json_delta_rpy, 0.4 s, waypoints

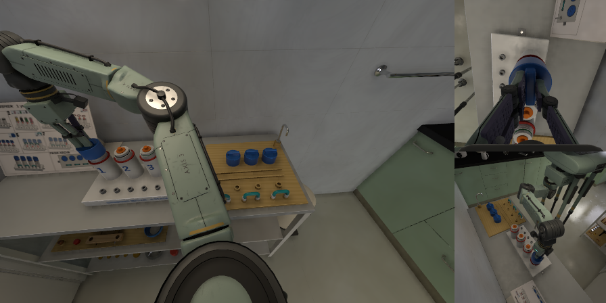R 656 432 223, 1 0 -100, 99 11 1, 13. Base. Head -5 45. Camera 237 -7 547, 71 -6 -71, -9 -100 0

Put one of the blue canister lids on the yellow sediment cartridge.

{"arm": {"position": {"x": 0.1, "y": -0.2, "z": -12.4}, "rotation": {"roll": 0.1, "pitch": 0.0, "yaw": 0.0}, "grip": 0.00}, "base": {"forward": 0.0, "left": -0.1, "turn_left": 0.0}}
